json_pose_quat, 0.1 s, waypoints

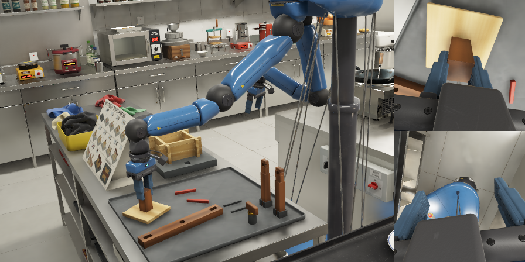R 325 -301 110, 24 -8 -97, -32 -95 0, 94. L 503 666 81, 0 0 -100, -32 -95 0, 31. Base. Camera -118 1855 719, 32 -90 -31, -95 -31 -7
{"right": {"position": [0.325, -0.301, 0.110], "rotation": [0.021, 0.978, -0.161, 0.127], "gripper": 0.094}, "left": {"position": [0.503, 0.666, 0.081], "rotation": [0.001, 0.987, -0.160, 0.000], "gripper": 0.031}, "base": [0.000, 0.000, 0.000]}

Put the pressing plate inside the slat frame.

{"left": {"position": [0.503, 0.665, 0.088], "rotation": [0.000, 0.987, -0.160, -0.003], "gripper": 0.000}}
